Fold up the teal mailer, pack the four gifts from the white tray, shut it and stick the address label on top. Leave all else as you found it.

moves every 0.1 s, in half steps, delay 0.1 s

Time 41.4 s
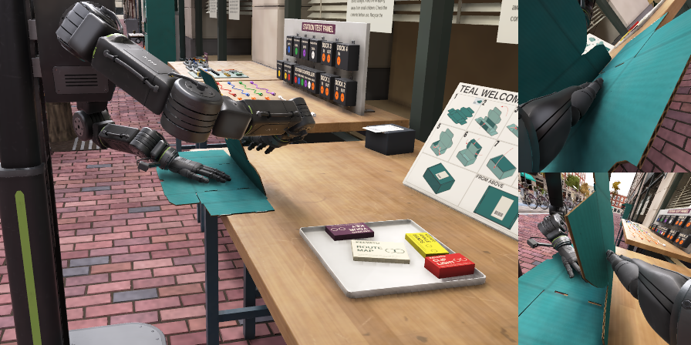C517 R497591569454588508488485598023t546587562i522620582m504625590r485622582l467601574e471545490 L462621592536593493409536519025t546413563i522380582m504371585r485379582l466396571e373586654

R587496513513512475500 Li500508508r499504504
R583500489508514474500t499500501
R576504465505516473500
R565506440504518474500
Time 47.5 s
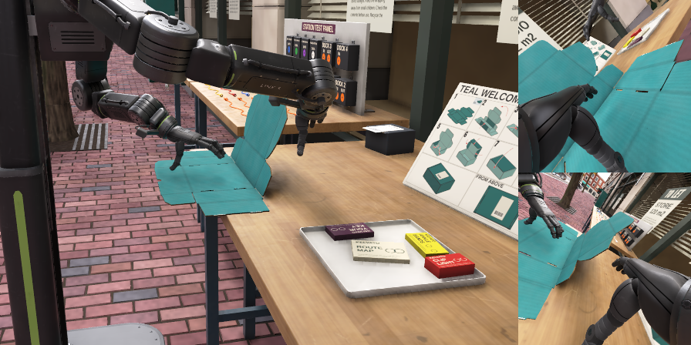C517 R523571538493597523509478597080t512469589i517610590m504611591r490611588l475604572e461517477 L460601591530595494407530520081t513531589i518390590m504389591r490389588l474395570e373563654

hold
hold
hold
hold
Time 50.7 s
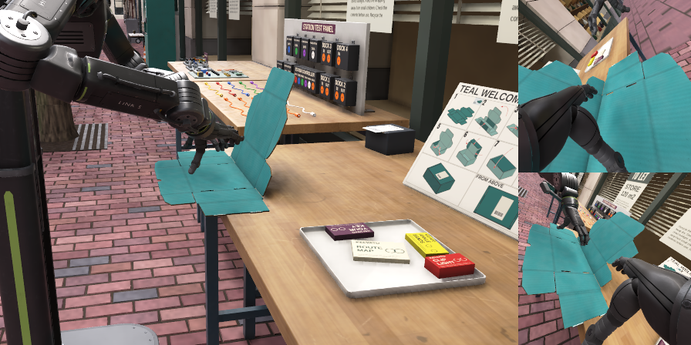C517 R473578527500595531550473582080t513469589i517610590m504610591r490611588l474604571e407517457 L464593601511599494430512571081t513531589i518390590m504389591r490389588l474395569e397547680

R356554526516538501500e287560601 L534478531510546513500
R364562549520534500500 L535490528508544514500
R371566565522532499500 L533512524508540512500
R378568575523530496500 L528532518504534509500
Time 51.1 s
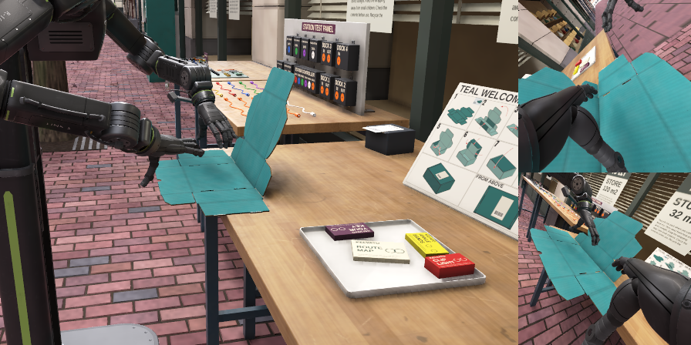C517 R451587531507592539566466568080t513469589i517610590m504610591r490611588l474604571e374526470 L469590606503600498449503586081t513531589i518390590m504389591r490389588l474395569e410537685

R382570578524530496500 L521550512502524505500
R384570583526528495500e390510649 L512562508501516502500
R385572585526528495500e413504638 L507568506500512500500
R396578589524528494500e441508621 L505570502500510500500
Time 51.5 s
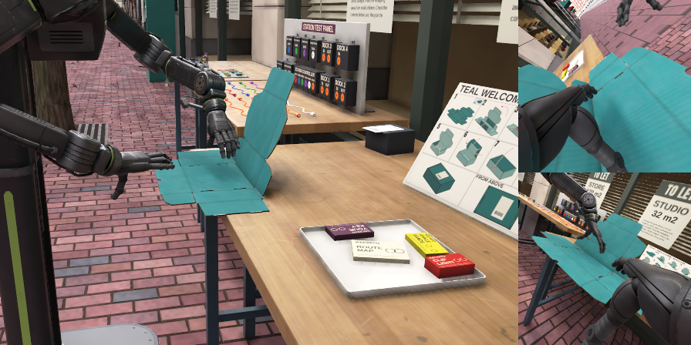C517 R433598543516586549574457551080t513469589i517610590m504610591r490611588l474604571e353529492 L472598608500600499462500592081t513531589i518390590m504389591r490389588l474395569e416535683

R412588591520524495500e469524611 L506572504500508500500
R432600592516520497500e496542597 L505568502502508499500
R455608593514514496500e523562575 L505560502502506499500
R473608589510510498500e541570556 L504546500
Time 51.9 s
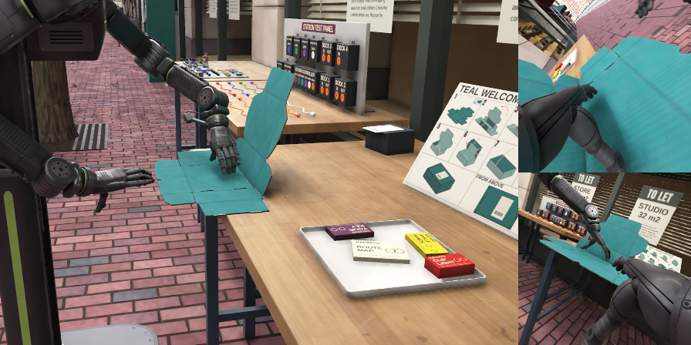C517 R420611557526579555579450535080t513469589i517610590m504610591r490611588l474604571e345532511 L473609608500600500466500594081t513531589i518390590m504389591r490389588l474395569e417539679

R485596577508506499500e550570537 L503528501500502500500
R500576564504504500500e549560521 Lm499501501
R523550547e546548505 Lt499499500m499502502
R546526534500502500500e539538498 L500514500
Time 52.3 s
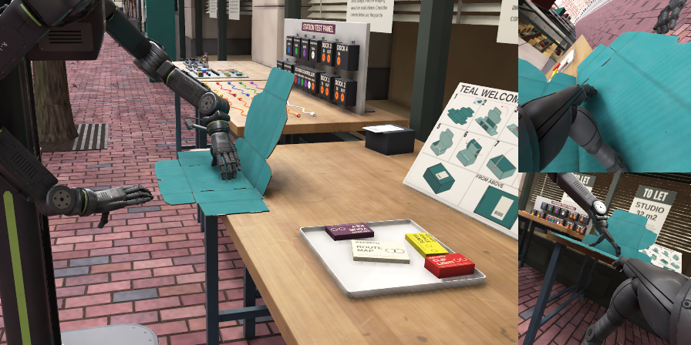C517 R418626570530576558579447529080t513469589i517610590m504610591r490611588l474604571e352543519 L473612609501600499467501595081t514532589i518390589m504388589r490389588l474395569e417540677

R559504524 Lm499502503
R556486516497500499500 Lt498499501m499503504
R541462508492498497500 Lt499499501
R527444501486498493500
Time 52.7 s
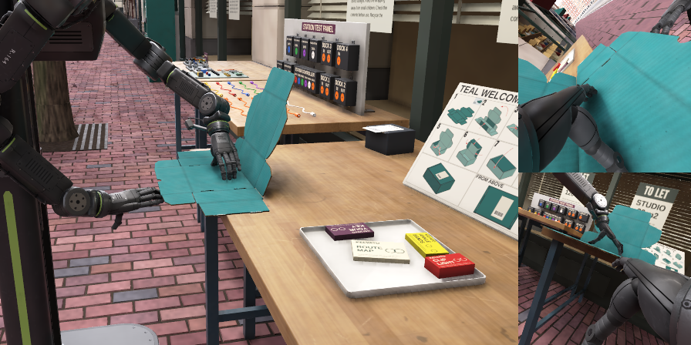C517 R426627574530576557579447529080t513469589i517610590m504610591r490611588l474604571e358548519 L474612609501600499467501595081t514532588i518389589m504387589r490389588l474395569e417540677

R519430498480500489500 Lt498499501m499505504
R523424498476500487500m500502499 Lm499506505
R532424498471500485500 Lt497499502
R537434499473498484500m501504497 Li500501501m499507505
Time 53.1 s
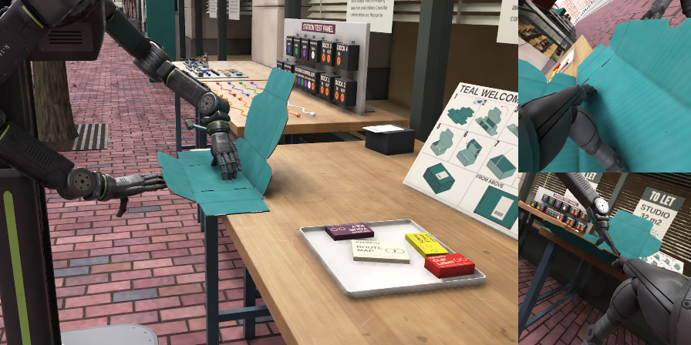C517 R429617573534580549577446535080t513469589i517610590m502608593r490611588l474604571e353544517 L474612609501600499467501594081t514532588i518390589m503387589r490389588l474395569e417540677

R530456499479500488500m502505497
Rm502506496 Lm499508505
R509490500m501507496
Rm501507496r500502498 Lm500509505
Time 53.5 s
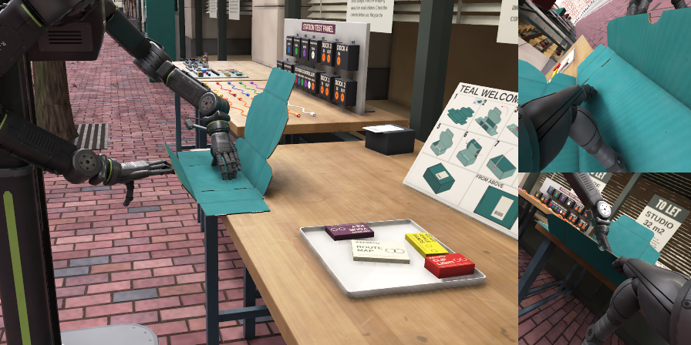C517 R433610573538583540573446541080t513469589i517610590m504608592r490610589l474605571e351541515 L474611608501600499467501594081t513532589i518390590m503387589r490389588l474395569e417540677

Rm501507496 Lt497498502m500509506
Rm500506496r499502498
Rm500506496 Li500501500m500510506
R504498500m500505496
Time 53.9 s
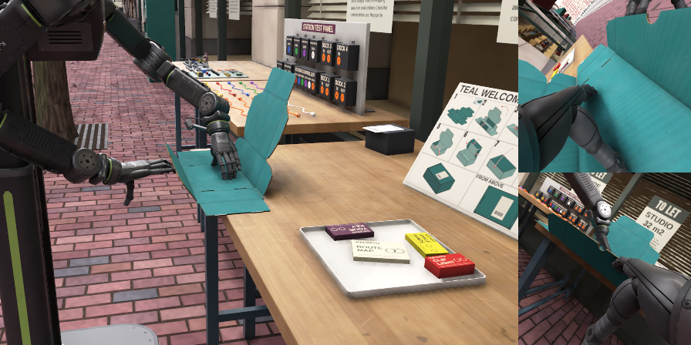C517 R433610573539583540573446542080t513469589i517610590m504611591r490610588l474605570e351541516 L474611608501600499467501594081t513532589i518390590m503387590r490389588l474395569e417540677

R519488502494498496500m500505496r500502499 Lm500511506
R539476504483498492500
R559470508475498494500
R571470512472498502500m499502498r500503498 Lm500512507
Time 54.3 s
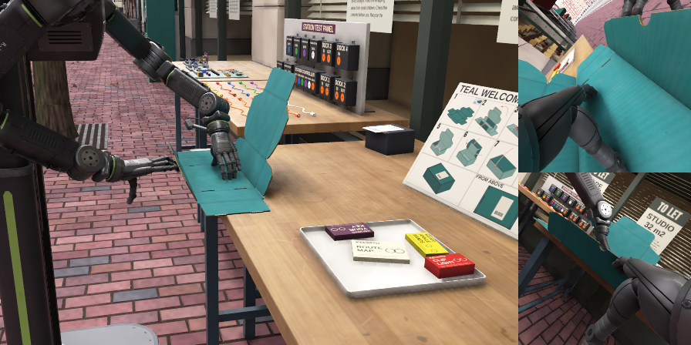C517 R436608573540584537572446544080t513469589i517610590m504613589r489609589l474605570e352541515 L474611608501600499467501594081t513532589i517390590m503387590r490389588l474395569e417540677

R575474514474500510500e608550400 Lm501512507
R568482513477500517500m499500500r500506496e631552396 Lt497497502m502513507
R558492511480500520500m500498502r499507495e630546419 Li500500501
R548504509481500522500m500497503e620540441 Lt498497502
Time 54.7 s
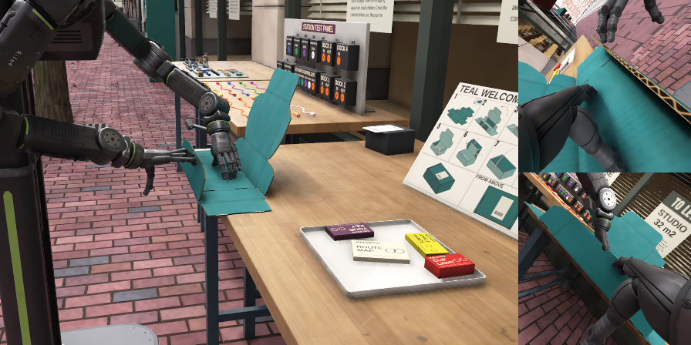C517 R446605575536590525574456551080t513469589i517610590m503614588r491609589l474605570e364548502 L474611608501600499467502594081t512532588i517391590m502388590r490389588l474395569e417540677

R543510507483500521500m500497502r498506496e605534461 Li500499500m503514507
R537512505485498520500e590528476
R528510505490498516500e567520487
Rr500498501 Lm503515507
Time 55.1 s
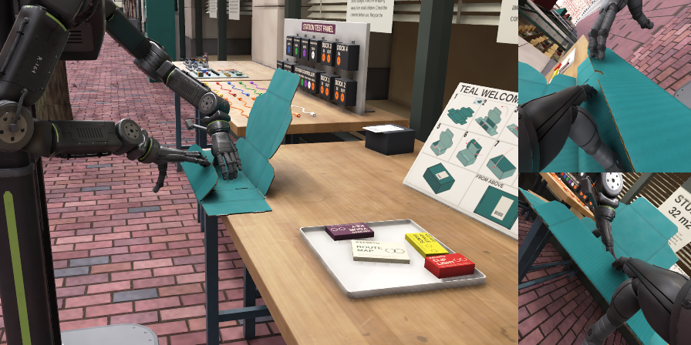C517 R452606576527595518578468554080t513469589i517610590m504611590r489615585l474605570e381554495 L474611608501600498467502594081t512532588i517390590m502388590r490389588l474395569e417540677

R509506500496500506500m499500501r500496503 Lt498497503
Li501500500m504515507
Rm498502501r500497502 Lt499497503m504516507
hold
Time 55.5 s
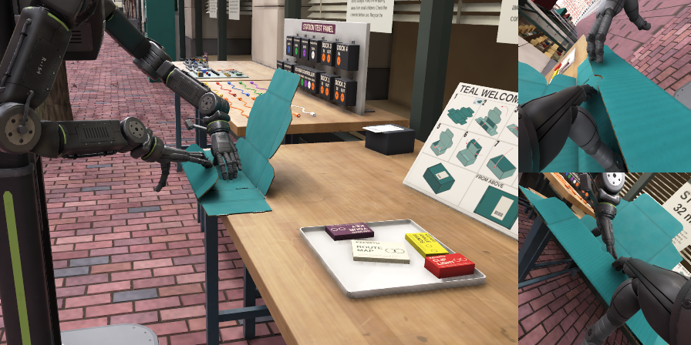C517 R453606576525595517578470555080t513469589i517610590m505609590r489613586l474605570e385555494 L474611608501600498467502594081t512531588i518389590m502388590r490389588l474395569e417540677

Lm504515507
Rm497503501r501498501 Lt500497503m504515507
Li499500500
Rm497503500
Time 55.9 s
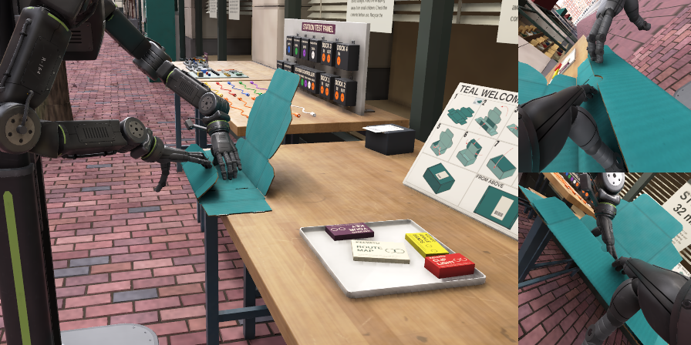C517 R453606576525595517578469555080t513469589i517610590m504609591r490610588l474605570e385555494 L474611608501600498467502594081t512532588i518390590m503390590r490389588l474395569e417540677

Rm497503500r500501500 Lm503514507
Rm497504499
Lt501497504
Rm496504499 Lm502513507
Lm502512507
hold
R506506499m497504499 Lt501497503
Lm501511507
R501504497501502502500m497505498
R491502495503502497500 Lt501497502
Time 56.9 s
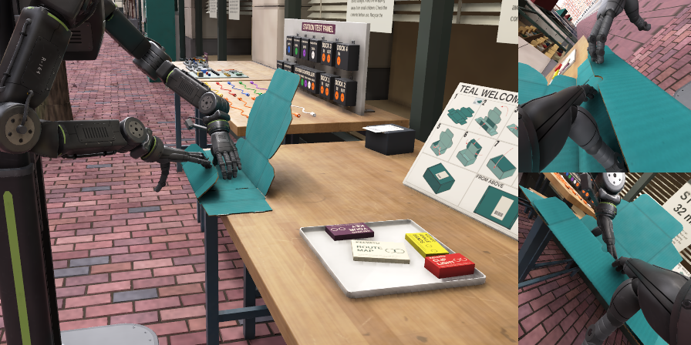C517 R453606576525595517578470555080t513469589i517610590m503610591r490611588l474605570e385555494 L474611608501600498467502594081t512531589i517389590m504391591r490389588l474395569e417540677

R477498493508502490500 Lm501510506
R460494490513500481500
R448496486519500474500
R437504482522498470500m499500500 Lm500509505
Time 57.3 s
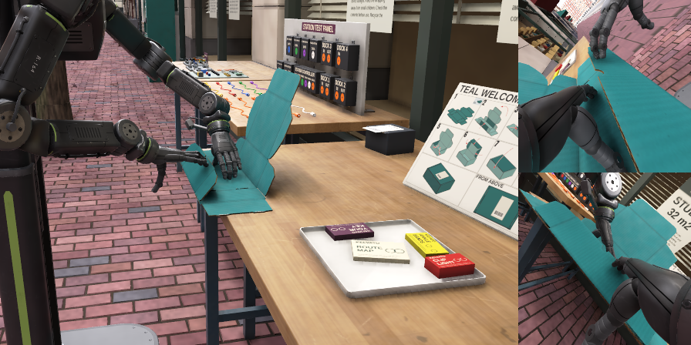C517 R451605575530593521577464553080t513469589i517610590m502614590r490611588l474605570e378552495 L474611609501600497467503594081t513531589i517389590m505391592r490389588l474395569e417540677

R427516474513494481500m500499500 Lm499509505
R420524464503488497500
R427524461494486507500m501498501 Lm500508505
R446518463493486510500m502498501 Lm500508505
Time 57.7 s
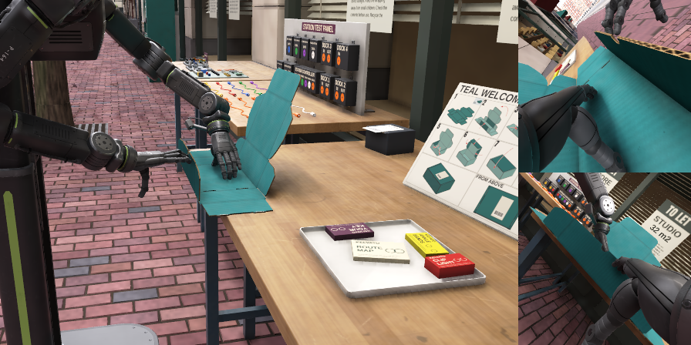C517 R441606573541586529570450551080t513469589i517610590m501613590r490611588l474605570e356544508 L474611608501600497467503594081t513531589i517389590m504390592r490389588l474395569e417540677

R466512474494490507500
hold
hold
Lm499507504
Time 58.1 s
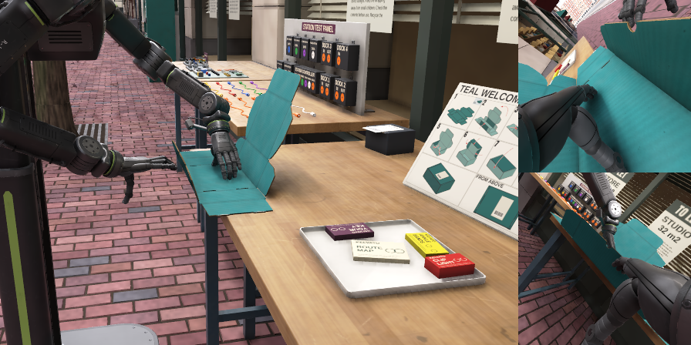C517 R433608568536589529568454557080t513469589i517610590m503611591r490611588l474605570e355539502 L474611608501600498467503594081t513531589i517389590m504391591r490389588l474395569e417540677

hold
Lt501497503m499507504
Lm499506505
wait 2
R504502500
R507502501 Lt501497503
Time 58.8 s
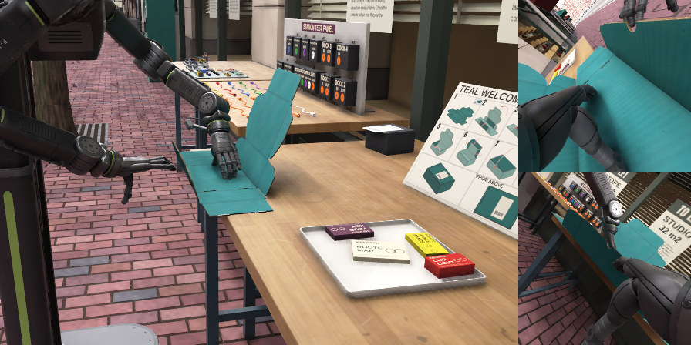C517 R433608568535589529568455557080t513469589i517610590m503611591r490611588l474605570e355539502 L474611608501600498468502595081t513531589i517389590m503390591r490389588l474395569e417540677

Lm500506504
R504502500
hold
Lm499505504
hold
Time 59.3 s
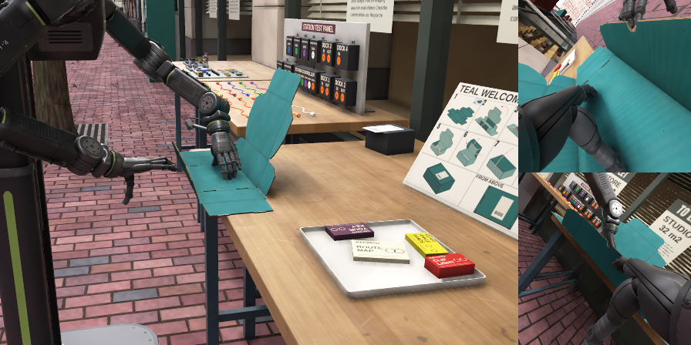C517 R434608568535589529568454557080t513469589i517610590m503611591r490611588l474605570e356540501 L474611608501600498467502595081t513531589i517389590m504390591r490389588l474395569e417540677

hold
R503498483495494504500
R507496466491488509500
R513492441482480515500e636484335
R517490422477474522500e678464320 Lm500505504
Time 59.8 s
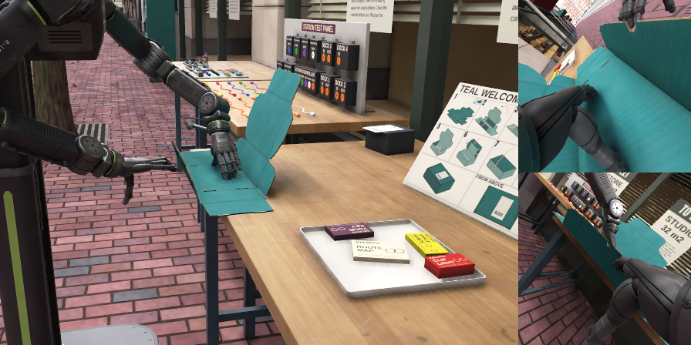C517 R434608566533590528568457560080t513469589i517610590m503611591r490611588l474605570e359540495 L474611608501600498468502595081t513531589i517389590m503390591r490389588l474395569e417540677

R520490409471470524500e701442329
R520490405470468525500e714420357
R520488405470466525500e717404388
R524488408470468525500e704394418
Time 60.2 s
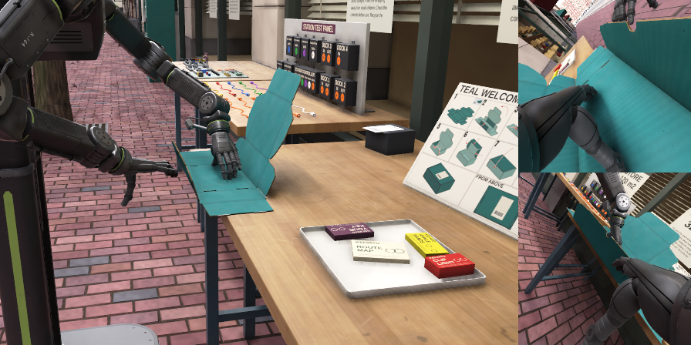C517 R436607554519596520562472573080t513469589i517610590m503611591r490611588l474605570e387533469 L474611608501600498467502595081t513531589i517389590m503390591r490389588l474395569e417540677

R533488419472472521500e673402450
R541490435477478517500e638418475 Lt500497503m499504504
R553492463485486511500e609444494
R564494486e598464508 Lm499504504
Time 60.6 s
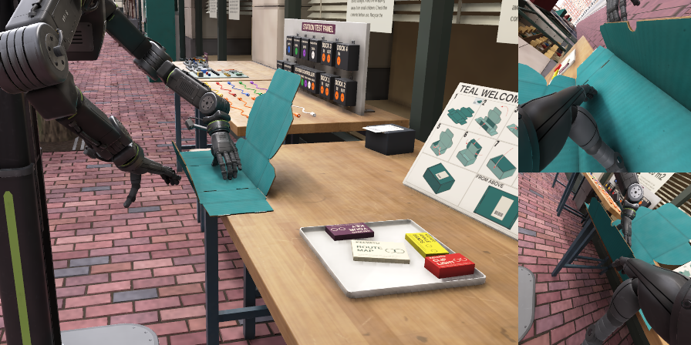C517 R439605541506600508551490585080t513469589i517610590m503611591r490611588l474605570e416519458 L474611608501600498467502595081t513531589i517389590m504390591r490389588l474395569e417540677

R570496503497496503500e595474516
R569496512498496501500e594478523
R567494516498494501500e591476527
R565494517500492500500e588474530
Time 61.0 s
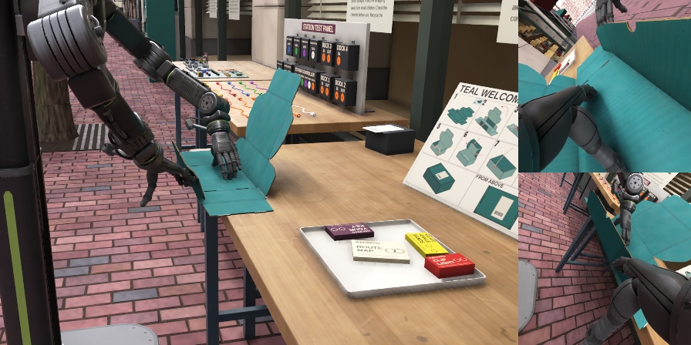C517 R449604540503600505548494587080t513469589i517610590m503611591r490611588l474605570e431514460 L474611608501600498467502594081t513531589i517389590m504389591r490389588l474395569e417540677

R563492522500484500500l499501498e594468537
R564492526500474500500e602460546
R564492530497464499500e607456557
R561492527497458499500r499501499e599454558
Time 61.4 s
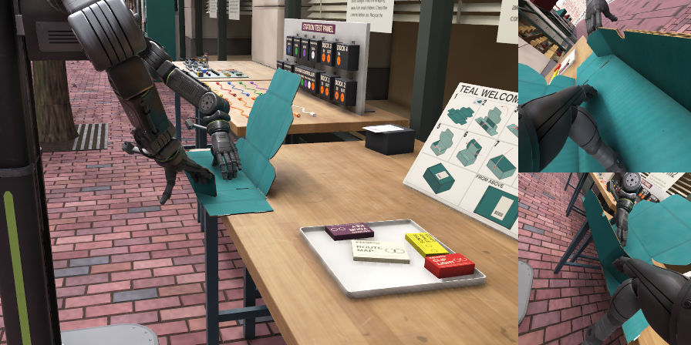C517 R458603543502600506542494590080t513469589i517610590m503610591r490610588l474604571e445510465 L474611608501600498467502594081t513531589i517389590m504390591r490389588l474395569e417540677

R554492528497454499500l500502498e589456561
R546494528500450500500e578462561
R540496530500448500500i500501499m500501499 Lm499503503
R535498533498448501500m500501499 Lt500497502
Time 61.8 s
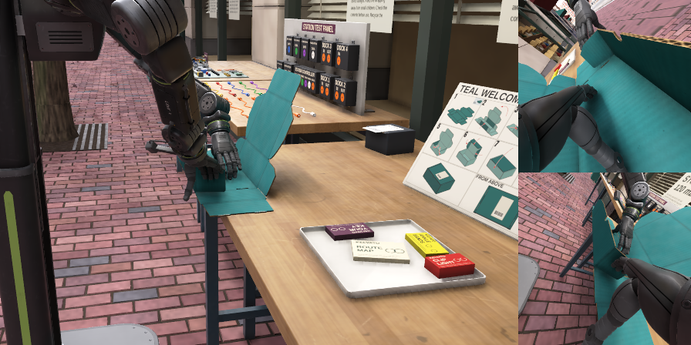C517 R467602547501600506520494598080t513469589i518608591m503610591r489611587l474605570e459504474 L474611608501600498467502594081t513531589i517389590m504390591r490389588l474395569e417540677

R530502537498448501500i500503498
R524506544498448501500i500504497
R516514550500450500500 Lm498503504
R507520554500452500500i501504497m500499500 Lt499497503
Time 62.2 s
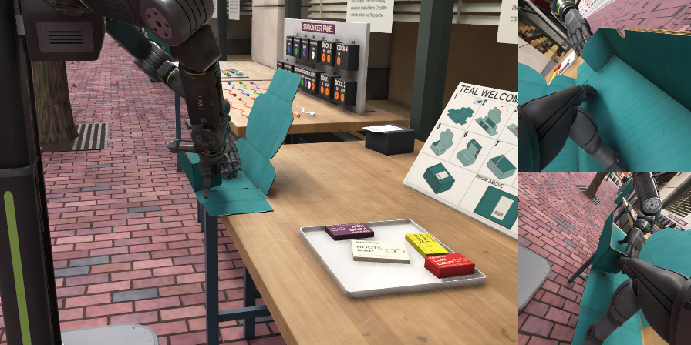C517 R472603552500600505493495600080t513469589i517609591m503611590r489611587l474606569e468501483 L474611608501600498467502595081t513531589i517389590m504389591r490389588l474395569e417540677

R496524554500456500500e529534559
R489524549500462500500e520536548
R488520536500472500500i501501500
R490512522499482498500i501500500 Lm499505504
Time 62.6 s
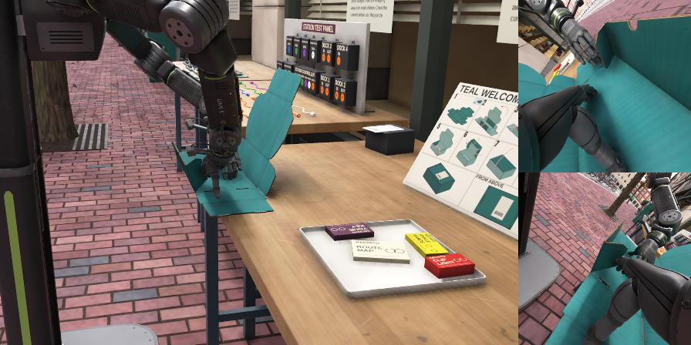C517 R472606560498600505469494595080t513469589i518612588m503610591r489611587l474606569e473505492 L474611608501600498467502595081t513531589i517389590m503388590r490389588l474395569e417540677

R496506511 Lm499506504
Ri500499501
R502500499500500500500i500499501
R508494490500506500500i500498501 Lm499507504
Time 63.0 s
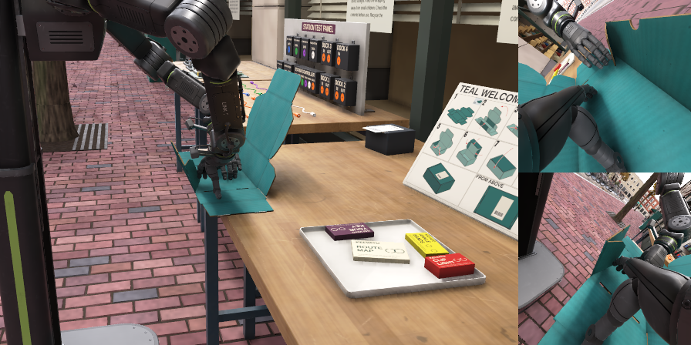C517 R471607562498600505461495592080t513469589i518612588m503610591r489611587l474606569e474507495 L474611608501600498467502594081t513531589i517389590m503388590r490389588l474395569e417540677

R519488474500512500500e482496464
R532480450500518500500i501499501e466496441
R544476427500520500500e447500418
R554476401500522500500e431504406 Lm499508505
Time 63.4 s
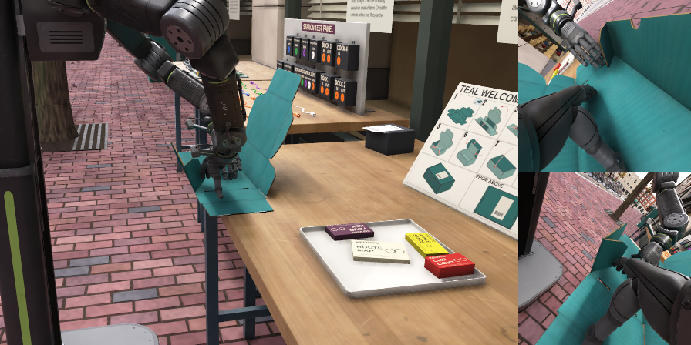C517 R474606559498600505466495594080t513469589i517610589m503610591r489611587l474606569e472507491 L474611608501600499467502595081t513531589i517389590m503388590r490389588l474395569e417540677

R564482385500520500500e433502416 Li501501500
R579492383500518500500
R581500402500514500500
R560502438i499500500 Lt499496504m500508506
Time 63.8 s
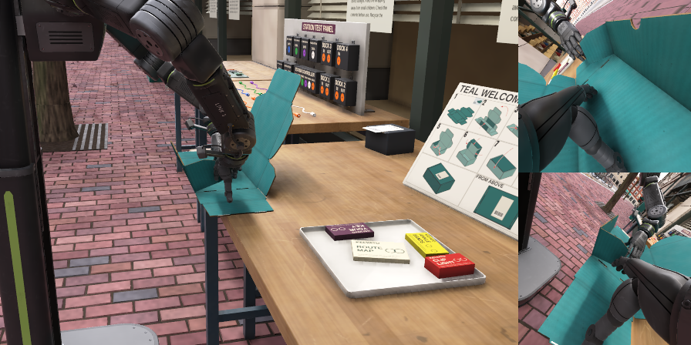C517 R483603543499600506476494597080t513469589i518610590m503610591r489611587l474606569e462507478 L474611608501600499467502595081t513531589i518390590m503388590r490389588l474395569e417540677

R534500469
Lm500509506
hold
R500500500
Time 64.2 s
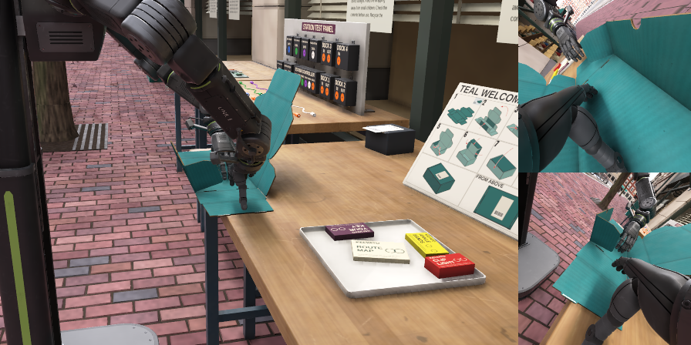C517 R490603535499600506480494598080t513469589i517610590m503610591r489611587l474606569e460508476 L474611608501600499467502594081t513531589i518390590m503388590r490389588l474395569e417540677

hold
Lm500510506
hold
R497500503
hold
Lt498496503
Lm500511506
